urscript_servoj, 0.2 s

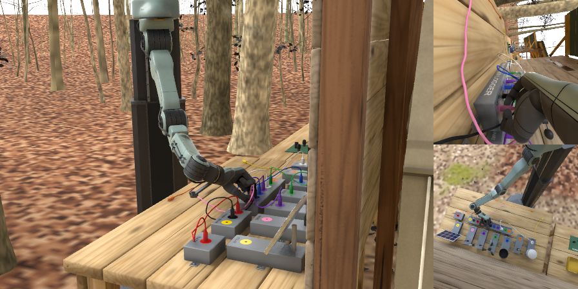R joints -7 36 43 63 -99 -158, 606 283 56, 22 71 -67, -87 45 20, 0, tips 18 43 128, 24 68 133, 8 54 76, -14 52 67. Torso joints 688. Base. Camera 2149 -121 625, -96 17 -23, 18 98 -2
servoj([-0.1265, 0.6309, 0.7582, 1.0920, -1.7340, -2.7568])
rq_move(255)
set_thumb([0.018, 0.043, 0.128])
set_index([0.024, 0.068, 0.133])
set_middle([0.008, 0.054, 0.076])
set_ring([-0.014, 0.052, 0.067])
set_torso([0.688])
set_base([0.000, 0.000, 0.0000])

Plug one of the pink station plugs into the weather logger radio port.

servoj([-0.1252, 0.6212, 0.7760, 1.0921, -1.7398, -2.7445])
set_thumb([0.018, 0.044, 0.127])
set_index([0.024, 0.066, 0.132])
set_ring([-0.013, 0.052, 0.067])
set_base([0.000, 0.000, -0.0002])
